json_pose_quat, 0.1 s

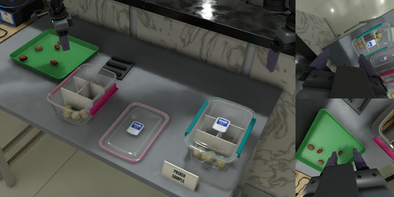R -137 -127 924, -1 3 -100, 100 2 -1, 52. L 446 457 1100, 0 0 -100, 0 -100 0, 94. Base. Camera 1132 -232 1778, -68 25 -69, 34 94 1
{"right": {"position": [-0.137, -0.127, 0.924], "rotation": [0.015, -0.700, -0.714, -0.007], "gripper": 0.052}, "left": {"position": [0.446, 0.457, 1.100], "rotation": [0.000, -1.000, 0.000, 0.000], "gripper": 0.094}, "base": [0.000, 0.000, 0.000]}

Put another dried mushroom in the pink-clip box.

{"right": {"position": [-0.195, -0.127, 0.917], "rotation": [0.018, -0.614, -0.789, -0.009]}, "left": {"position": [0.446, 0.458, 1.100]}}
